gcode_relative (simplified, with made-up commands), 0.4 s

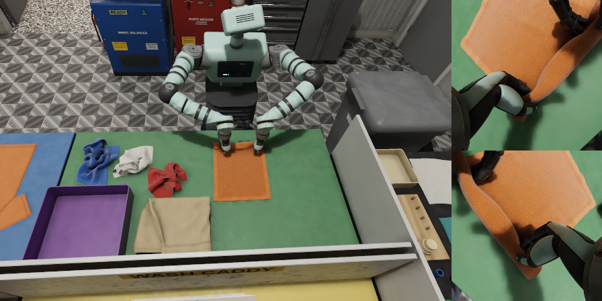R 494 -67 828, -58 -7 -81, 81 10 -58, 15, tips 13 26 104, 18 53 106, 3 53 105. L 494 96 828, -58 7 -81, -81 10 58, 15, tips 13 -25 105, 18 -53 106, 3 -53 105. Base. Camera 1321 -165 1953, -58 7 -81, 6 100 5

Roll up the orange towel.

T1 G91 G1 X-2.2 Y-0.2 Z2.2 A0.0 B2.0 C0.0 S22.6
T1 M100 (thumb) 0.5 -5.2 0.1
T1 M100 (index) 0.0 4.3 0.0
T1 M100 (middle) 0.0 4.2 -0.1
T2 G91 G1 X-1.4 Y-0.4 Z2.5 A0.4 B1.8 C0.0 S21.1
T2 M100 (thumb) 0.1 4.1 0.1
T2 M100 (index) 0.0 -4.1 0.1
T2 M100 (middle) 0.0 -4.0 0.0
